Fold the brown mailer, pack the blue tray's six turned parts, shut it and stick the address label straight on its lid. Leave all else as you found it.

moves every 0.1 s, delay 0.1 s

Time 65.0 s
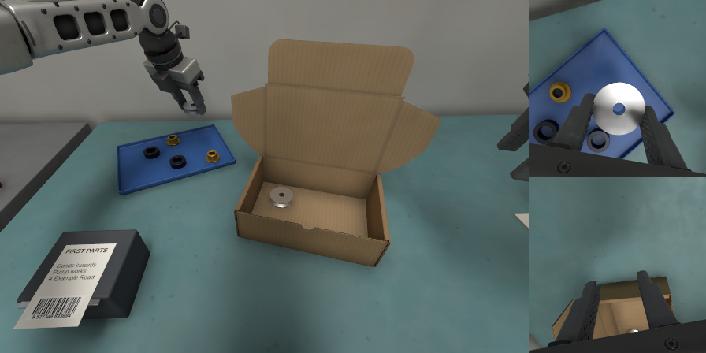C542 R580550310505599516474517405041e621515247 L461571386514595528588501453048e415516310 E512542

L531497447499496500500
L537500445499496500500
L542500448499496499500
L546501452499496499500e514486503
L550501455499496500500
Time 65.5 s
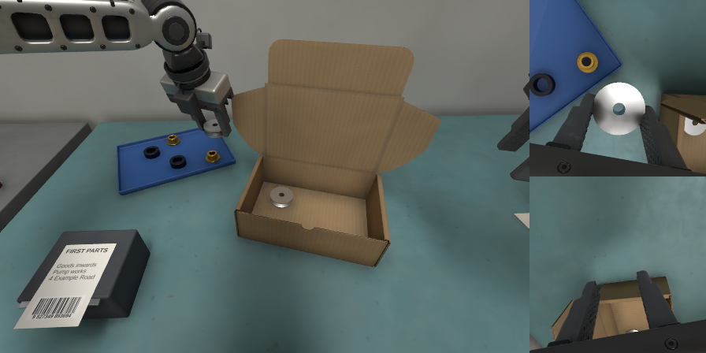C542 R580550310505599516474517405041e621515247 L481570358512595529592500460048e412509306 E512542

L553500458500496500500
L555500461500496500500
L557500465499495500500e548486510
L559500470499495499500e555488508
L561501476500496499500e559494506
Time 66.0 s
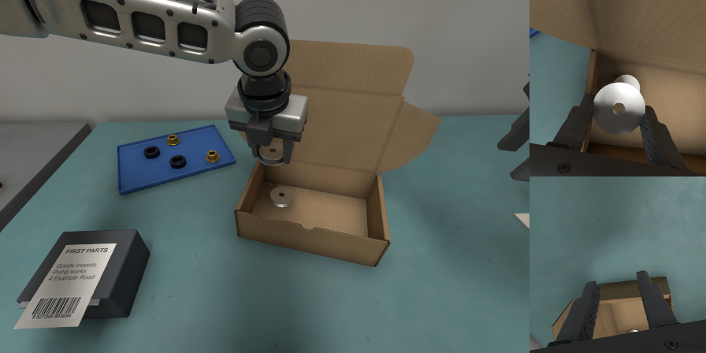C542 R580550310505599516474517405041e621515247 L511570337509595529595500469048e437502311 E512542

L563503481500496500500e563499502
L559513487500496499500e560508500
L547533494e550520501
L531550503500499499500e536530504
L516560510e524537506
